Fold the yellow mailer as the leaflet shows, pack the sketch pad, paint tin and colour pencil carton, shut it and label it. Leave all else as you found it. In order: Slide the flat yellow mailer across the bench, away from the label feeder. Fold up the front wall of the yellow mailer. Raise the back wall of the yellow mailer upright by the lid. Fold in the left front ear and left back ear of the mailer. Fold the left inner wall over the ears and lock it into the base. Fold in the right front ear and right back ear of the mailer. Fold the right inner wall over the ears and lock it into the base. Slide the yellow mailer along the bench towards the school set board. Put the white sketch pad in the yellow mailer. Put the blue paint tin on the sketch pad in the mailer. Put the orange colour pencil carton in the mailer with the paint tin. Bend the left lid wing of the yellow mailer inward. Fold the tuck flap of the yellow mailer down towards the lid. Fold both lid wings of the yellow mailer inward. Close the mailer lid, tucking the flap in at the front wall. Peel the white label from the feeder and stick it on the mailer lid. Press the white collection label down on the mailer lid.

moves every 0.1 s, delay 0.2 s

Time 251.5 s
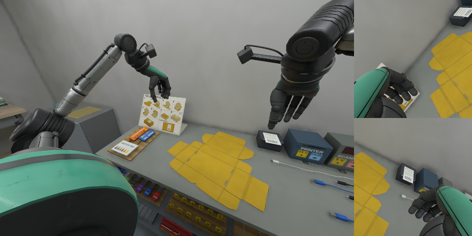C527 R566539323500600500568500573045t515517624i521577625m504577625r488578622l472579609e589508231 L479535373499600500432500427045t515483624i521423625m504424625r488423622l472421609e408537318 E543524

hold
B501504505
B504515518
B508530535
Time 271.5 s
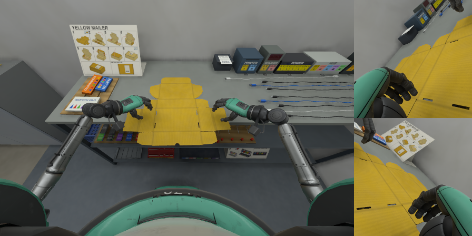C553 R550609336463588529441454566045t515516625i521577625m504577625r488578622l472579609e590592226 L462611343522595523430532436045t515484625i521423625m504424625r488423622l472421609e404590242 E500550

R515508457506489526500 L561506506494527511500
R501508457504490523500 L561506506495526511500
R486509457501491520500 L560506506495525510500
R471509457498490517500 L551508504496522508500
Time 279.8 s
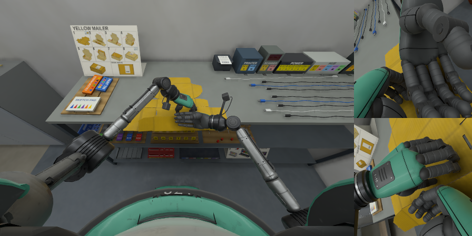C553 R500600329401491491487570571046t515517625i521577625m504578626r488577622l472579609e581596236 L510621347500600501400500498047t516485624i521423625m504423625r488423622l472421609e435581284 E500550

Lt500498500i500501500
Rm501510499 Lt500494500i500504500m500502500
Lt500493500
hold
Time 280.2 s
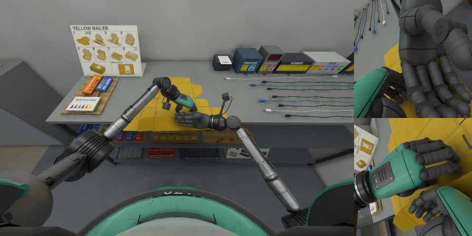C553 R500600329401491491487569571046t515517625i521577625m504578625r488577622l472579609e581596236 L510621347500600501400500498046t515484624i521422625m504423625r488423622l472421609e435581284 E500550

hold
Rm501510500 Lt501495500i501503500
Lt501496500i501502500m500499500
Rm501509500 Lt501497500
Lt501498500
R503502504 Li500501500
R504492497
R506482491m500508500
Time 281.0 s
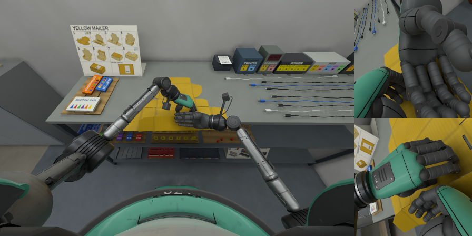C553 R500600329401491491487569571046t515517625i521577625m504578625r488577622l472579609e581596236 L510621347500600501400500498045t515484624i521423625m504424625r488423622l472421609e435581284 E500550

R509473488m500504500
R515469494499500500500m499499500 Lt500497500
R525472506498501500500m499495500 Li500501500
R535479520497503500500m499493500 L498508500
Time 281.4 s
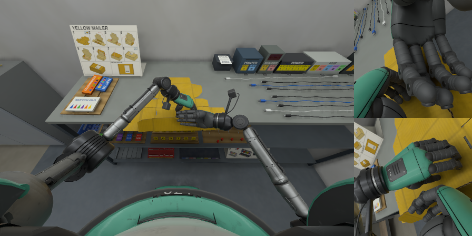C553 R503591324401492491488569571050t515517625i521577625m505586625r488577622l472579609e584595233 L510621346500600501400500498046t515484624i521423625m504424625r488423622l472421609e435581284 E500550

R542489531496504501500m500494500 L498496500
R545497537494505501500m500496500 L498488495499499496500t500497500
R545500538494505501500 L497485485499499487500t500501500i500499500m500499500
R545500536494506500500 L495491475498499479500i500499500
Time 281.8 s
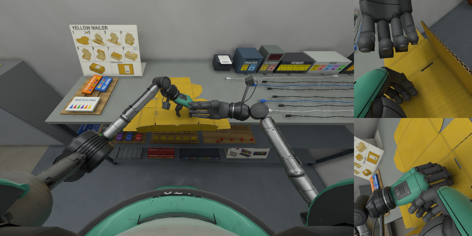C554 R517584332401491496491572568046t515516625i521577625m504578625r488577622l472579609e590592235 L509620346500600500400500498043t515482624i521424625m504424625r488423622l472421609e435581283 E500550

R545499536494506500500 L494495470497499475500t500501500
R545500537494506500500 L494496471497499474500
R544501538494506501500 L494497472497499474500
R538504540494506500500 L494501475497498477500
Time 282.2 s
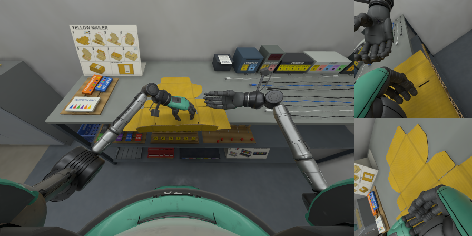C553 R536583347401490505495578562045t515516625i521577625m504577625r488577622l472579609e593588245 L509616336528596497404527496045t515483624i521423625m504423625r488423622l472421609e428587273 E500550

R526508545493504500500 L496506482498498483500
R514513550493502500500 L497510490500499491500
R505517554493501500500 L499511495503500496500
R500518553493501499500 L500509497505501499500
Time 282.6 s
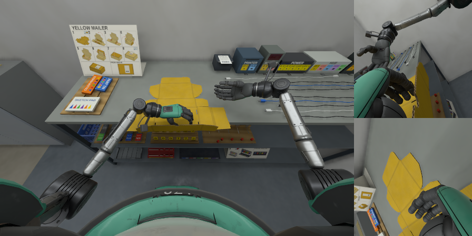C553 R550585365401490512498583555045t515516625i521577625m504577625r488577622l472579609e594583257 L507616327553585496415553492045t515483624i521423625m504423625r488423622l472421609e424595258 E500550

R498516544494501499500 L500508498505501500500t500501500
R498513535495500499500 L500506499504500501500
R499512530496500499500 L500506499504500500500
R499508522497501498500 L500507499505500500500t500502500
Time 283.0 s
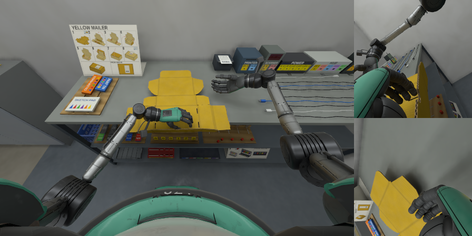C554 R551592384401490513498588548045t515516625i521577625m504577625r488577622l472579609e585574279 L507620326555584501416555496044t515482624i521423625m504423625r488423622l472421609e424596255 E500550

R499505511 L500509500505500500500t500503500
R500503503499501499500 L500507500505500500500
Lt500504501
L500501499
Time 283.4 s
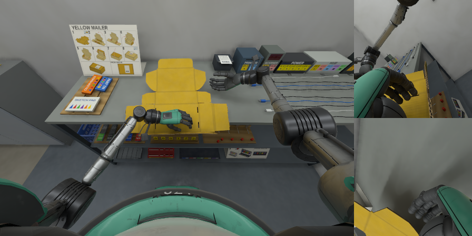C554 R551594391401492514499589546045t515516625i521577625m504577625r488577622l472579609e578563291 L507622326554584506416554500043t515481624i521423625m504423625r488423622l472421609e424596253 E500550

Lt500503501
hold
hold
hold
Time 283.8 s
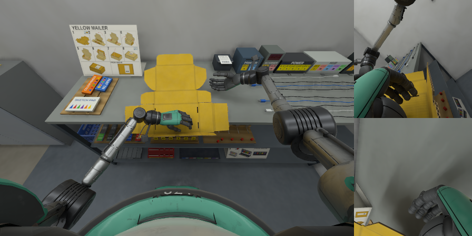C553 R551594392401492514499589545045t515516625i521577625m504577625r488577622l472579609e578562291 L507623326554584508416554501045t515483625i521423625m504423625r488423622l472421609e424596252 E500550

R500500498
hold
hold
hold
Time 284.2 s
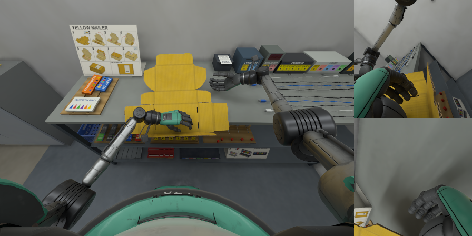C553 R551594391401492514499589545045t515516625i521577625m504577625r488577622l472579609e578563291 L507623326554584508416554501045t516483625i521423625m504423625r488423622l472421609e424596252 E500550

Lt499503499
hold
R497499500
R488496499501499500500
R479494498 Lt498502500
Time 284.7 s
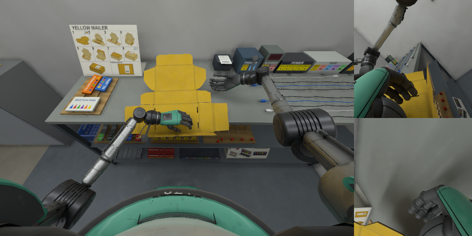C553 R551594391401492514499589545045t515516625i521577625m504577625r488577622l472579609e578563290 L507623326554584508416554501045t516483624i521423625m504423625r488423622l472421609e424596252 E500550

R473493498502499500500
R472494500 Lt498502501
R472496501
R472499502
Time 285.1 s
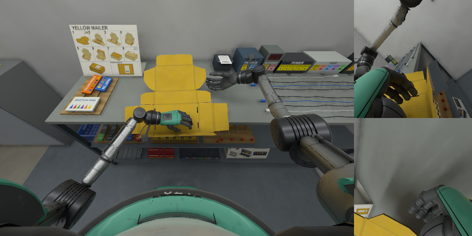C553 R544592391401492513499588547045t515516625i521577625m504577625r488577622l472579609e578567288 L507623326554584508416554501045t515484624i521423625m504423625r488423622l472421609e424597252 E500550

R471499502
R471498502 Lt498502500
R472498501
R475499501
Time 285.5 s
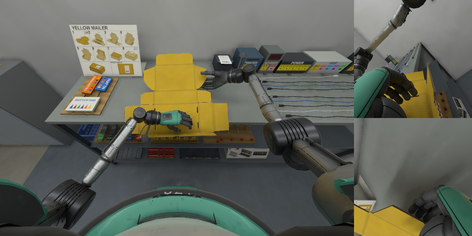C553 R532592391401492512499588547045t515516625i521577625m504577625r488577622l472579609e574570288 L507623326554584508416554501045t515484625i521423625m504423625r488423622l472421609e424597252 E500550

R484500501
hold
hold
hold
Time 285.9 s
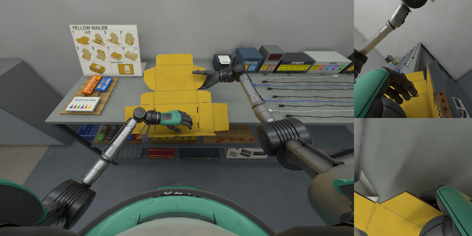C553 R522591392401492512499588547045t515516625i521577625m504577625r488577622l472579609e570571288 L507623326554584508416555501045t515483625i521423625m504423625r488423622l472421609e424597252 E500550

hold
Rt501511500i500492500m500492500
Rt501517500i501494501m499494502
Rt501517500i501487498m499493501
Rt502518498i500487497m500491499
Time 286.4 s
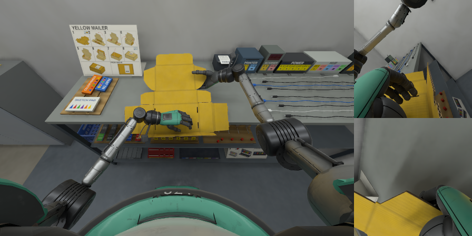C553 R522591392401492512499588547041t515519625i521575625m504575626r488577622l472579609e570571288 L507623326554584508416555501045t515483625i521423625m504423625r488423622l472421609e424597252 E500550

Rt502514498i499488497m501490498
Ri499488496m501490498
Ri499488495m501491498
Rt500504498i499488495m500491498 Lt498501499
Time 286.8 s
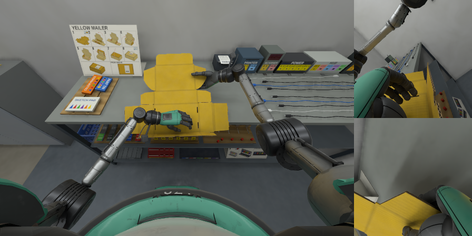C553 R522591392401492512499588547005t518541624i522559623m504564626r488577622l472579609e570571288 L507623326554584508416555501045t515484625i521423625m504423625r488423622l472421609e424597252 E500550

Rt499506497i499489494m500492497
Ri499489494m500490496
Rt499512495i499489494m501490495
Rt499517493i499489494m501489494
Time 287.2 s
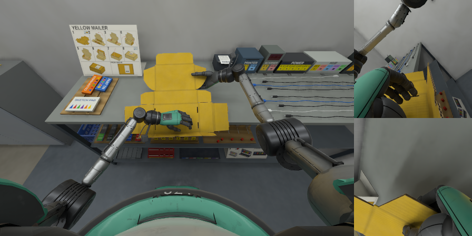C554 R522591392401492512499588547000t517540624i521553621m504555624r488577622l472579609e570571288 L507623326554584508416554501046t514484624i521423625m504423625r488423622l472421609e424597252 E500550

Rt500522491i499489494m501489493 Lt500500501
L500495500498500500500
L499486501493499500500
R502499500 L498479501490499500500t501499500
R505499501500501500500 L498477501489499500500
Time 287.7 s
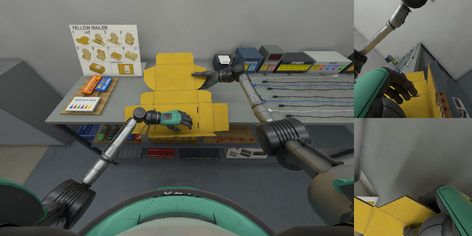C553 R522591392401492512499588547000t516540624i522552620m504552623r488577622l472579609e570571288 L507622326554584507416555500046t514484624i521423625m504423625r488423622l472421609e424596252 E500550

R508499502 L503482505492500505500
R509499501501502500500m501496499 L510490514497501514500
R509499501501502500500m501495498 L517496521501502521500
R509500502501502500500m501493497 L519499525503503524500
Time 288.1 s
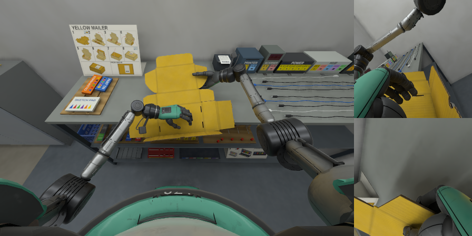C553 R524591392401492513499588547000t516540624i522552620m504552622r488577622l472579609e571571288 L507615327552585496415552492045t514483624i521423625m504423625r488423622l472421609e423595257 E500550

R507499502m501490495 L519499524503503524500
R504499501500501500500m500489494 L518499524503502524500
Rm500489493 L515501521503501521500
L511504515503501516500
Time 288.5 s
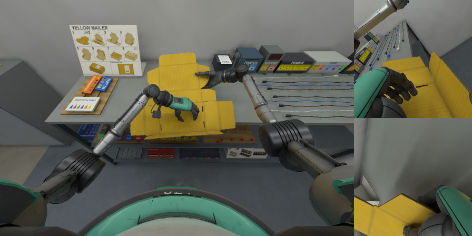C554 R527591393402492515500587549000t517540624i522552620m505553623r488577622l472579609e572572287 L513614336524597497403524497045t515483624i521423625m504423625r488423622l472421609e429587274 E500550

L506508508502501509500
L502511503
R499507498503500500500m498495498 L500514502r499497501
R499519496510500500500m497492496 L499517500r499496501
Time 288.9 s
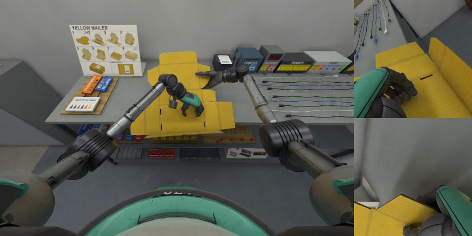C553 R528591393402492516500587548000t517540624i522552620m509553623r488577622l472579609e572572287 L517616342501600500400501499045t515483624i521423625m504423625r488425621l472421609e438580284 E500550

R499522492515500500500m497490495 L499519500
R500514488517500500500 L499519500r499495501
R500500484519500500500m498489494 L499515500r500499500
R499490482520500501500e507522473
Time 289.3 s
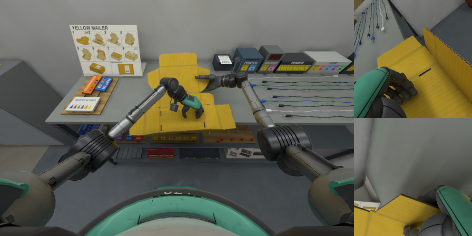C553 R528596392402490515500581558000t516541624i522552620m508555624r488577622l472579609e571575284 L517620343501600501400501499045t515483624i521423625m505424624r488423621l472421609e438581283 E500550

R499487480520500500500 L498512498499500500500r500501500
R499488479519500500500 Lr500501500
R499489477519500500500 Li500499501
R498490476520500500500 Lm500500501
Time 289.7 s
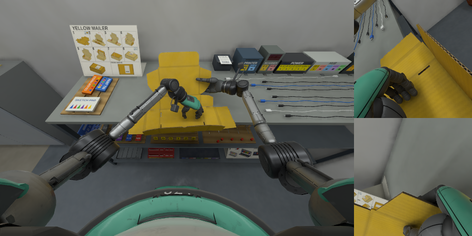C553 R528593386402486512501562578000t517541624i522553620m508554623r488577622l472579609e573584275 L518621344500600501400500499045t516484624i521424625m504423625r487422622l472421609e439581284 E500550

R498492476520500500500 Lt499498501
R497493476520499500500 Li501498501
R497495475520499500500
R496497474520499500500 Li501497500
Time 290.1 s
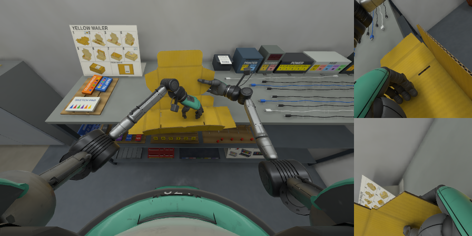C553 R528588376402484508502539592000t517541624i522553620m508554623r488577622l472579609e573591265 L518621344500600501400500499045t515485624i521425625m504424625r487422622l472421609e439581284 E500550

R496500475519500501500 Lt499497500
R495503476518500500500e493509481 Li501496500
R493508482514499500500e498505486 L497513499m500499500
R489513490e501502493 Lt499497499
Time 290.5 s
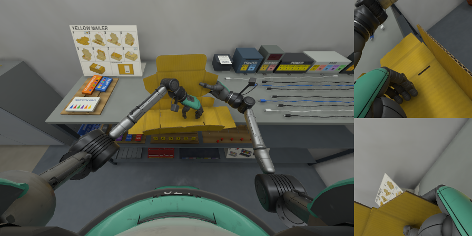C553 R529586366402483503501512599000t517541624i522553620m508554623r488577622l472579609e568596256 L517621344499600501400499499045t515484625i521424625m504424625r487422622l472421609e439580284 E500550

R488515497e499501497 Li500497501
R488514499499499499500
Lt499496500
hold
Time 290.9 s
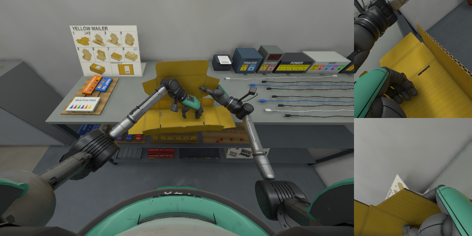C553 R528587362402482501501499600000t519541624i522553620m508554623r488577622l472579609e568597254 L517621344499600501400499499046t515484624i521424625m504423625r487422622l472421609e438581285 E500550

Lt499496500
Lt499499500i500493501m500497500r500497500l500497500
R494510497495499499500 Lt499506500i501486500m500490500r500492500l500492500
R496510495492499498500 L497509499499500500500t499513500i501478499m500484500r500487500l501489500
R496510496492499498500 L492491498499498499500t499522499i501470497m500483500r500485500l501488498
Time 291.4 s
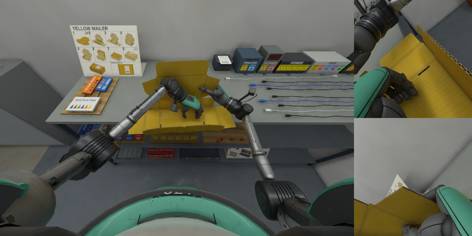C553 R528587362402482501501498600000t519541624i522553620m508554623r488577622l472579609e568597254 L517621344500600501400500499047t515484624i521423625m504421625r487421622l472419609e438581285 E500550

R496510498 L484469498499496497500t500531498i500468494m500479499r500484500l500488496
L473453497500492492500t501522497i499490499m500481499r500487500l500489495
L462453495499489489500t501508498i499501501m500491499l499492496
L455460494498486488500t501500500m500499500r500494500l499494497
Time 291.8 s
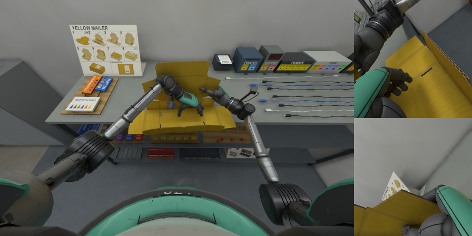C553 R528587360402482501501505600000t519540624i522553620m508555624r488577622l472579609e571597251 L513613343503600500400503495096t514510623i522388622m504397625r487401622l473403606e435581283 E500550

L454465495497484487500t500498501i500503501
L457477495495481486500m500502501
L460489495492478484500
L463501495489476483500
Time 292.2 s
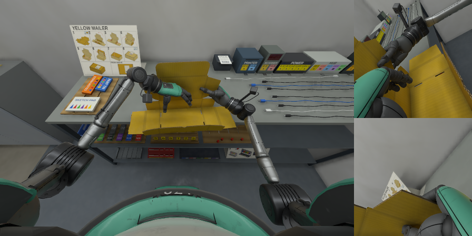C553 R528587360402482501501505600000t519540624i522553620m508555624r488577622l472579609e571597251 L497597341520598501405519474096t515513623i521394624m504393625r487393622l472396602e420584276 E500550

L465508495487474483500
L466511495486474483500
L466511495487474483500
L466511495487474483500
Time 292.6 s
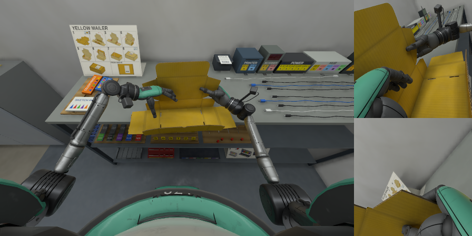C553 R528587360402482501501505600000t519540624i522553620m508555624r488577622l472579609e571597251 L483597338542591497426532441096t515512623i521394624m504394626r487393622l472395602e411589259 E500550

L467511494487474483500
L468511494487474482500
L468511494487474483500
L468511494487474483500
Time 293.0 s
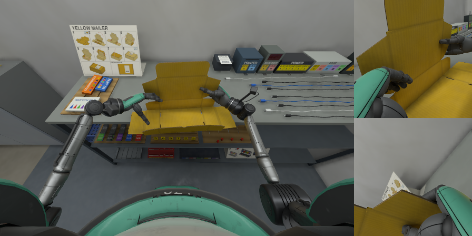C553 R528587360402482501501505600000t519540624i522553620m508555624r488577622l472579609e571597251 L470601336563578501462532414096t515512623i521394624m504394626r487393622l472395602e408593240 E500550

L468511494487474483500
L469511493487473483500e525504463
L471510494488475484500
L481507496492484489500
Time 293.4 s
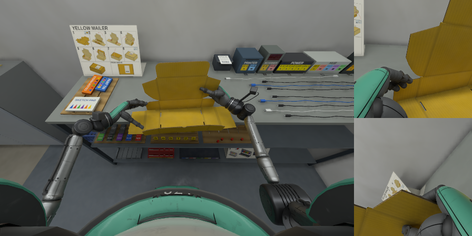C553 R528587360402482501501505600000t519540624i522553620m508555624r488577622l472579609e571597251 L458604333577562515503520402096t515512623i521394624m504394626r487393622l472395602e413595222 E500550

hold
L499501502
hold
hold
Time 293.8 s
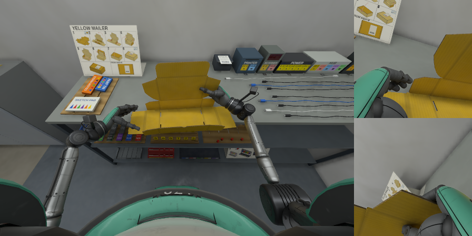C553 R528587360402482501501505600000t519540624i522553620m508555624r488577622l472579609e571597251 L451606332580554525524509403096t515512623i521394624m504394626r487393622l472395602e420596213 E500550

hold
hold
L500501503
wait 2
L500501501
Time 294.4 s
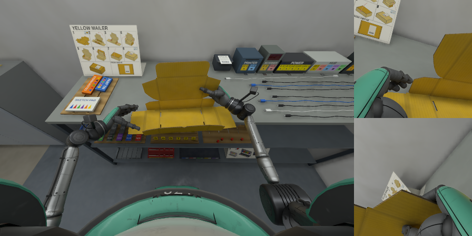C553 R528587360402482501501505600000t519540624i522553620m508555624r488577622l472579609e571597251 L452606332580554525523509403096t515512623i521394624m504394626r487393622l472395602e420596214 E500550

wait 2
Lt500501500i500498500
Lt500507497i500492496m500495497r500498499
Lt499514492i500486492m500487492r500492495l500496497
Lt501519488i500481487m500484489r500486490l499489491
Lt502517487i500482486m500485489r501484489l499485488
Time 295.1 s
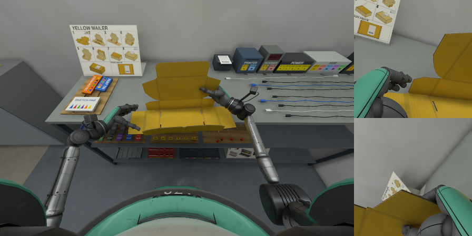C553 R528587360402482501501505600000t519540624i522553620m508555624r488577622l472579609e571597251 L452606332580554524523509403096t515517621i521391623m504391624r487392621l472395602e420596214 E500550

Lt500510491i500489489m500490492r500485488l498486486
Lt500505495m500492494r500490492
Lt498501498l499495494
Lt500500499r500498498l500497497
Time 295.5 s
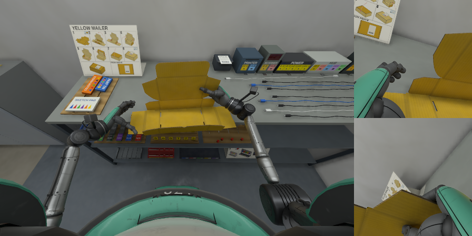C553 R528587360402482501501505600000t519540624i522553620m508555624r488577622l472579609e571597251 L452606332580554524523509403096t515536607i521371608m504373611r488373607l470379588e420596214 E500550

L503507503502499500500m500499499
L508519505508499500500
L515525505510497500500
L519521503509496500500
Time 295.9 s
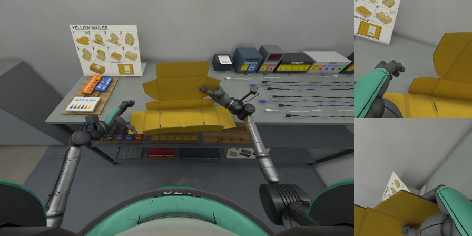C553 R528587360402482501501505600000t519540624i522553620m508555624r488577622l472579609e571597251 L453608333580554526524511404096t515536606i521370607m504370608r487369604l469375583e420596214 E500550

L517513507505496500500e506501498
L508506516502499500500e492501512
L502502524t501500501e490504523
L499501528500501501500e495505527
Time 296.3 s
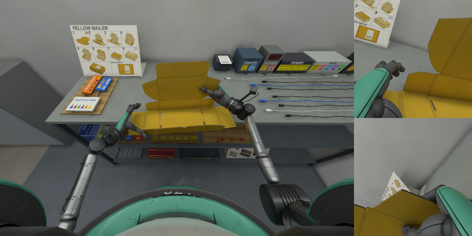C553 R528587360402483501501505600000t519540624i522553620m508555624r488577622l472579609e571597251 L459615335579551535528522406096t514537606i521370607m504369608r487369604l469375583e425597212 E500550

L501501524499504501500e494504527
L504500518500509502500
L507500510500512503500
L509500505500513504500
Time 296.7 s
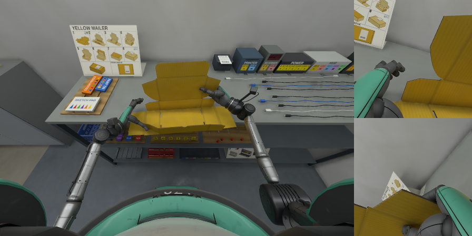C553 R528587360402482501500505600000t519540624i522553620m508555624r488577622l472579609e571597251 L460615344580551531523522405096t515537606i521370607m504369608r487369604l469375583e422598222 E500550

L508500497499510503500
L505501486
L503501483500502500500
hold
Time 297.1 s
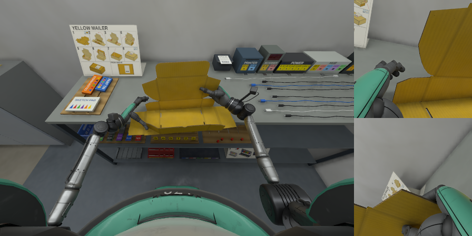C553 R528587360402482501500505600000t519540624i522553620m508555624r488577622l472579609e571597251 L464615344582555518507522403096t515537606i521370607m504369608r487369604l469375583e417597229 E500550

hold
L501501501t501499499
hold
Lt501500500
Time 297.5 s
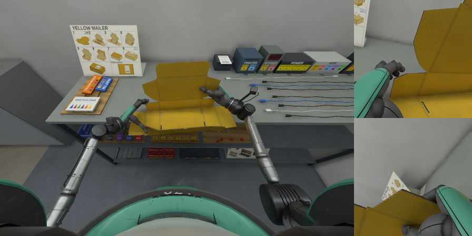C553 R528587360402483501500505600000t519540624i522553620m508555624r488577622l472579609e571597251 L464615340582555517506523403096t514537606i521370607m504369608r487369604l469375583e416597226 E500550

Lt501498503i500503503m500501501
Lt501493508i500510510m500507506r500504504l500501502
Lt498484513i500517513m500513511r500511510l501505506
Lt498480513i500520513m500515512r500515512l502513514
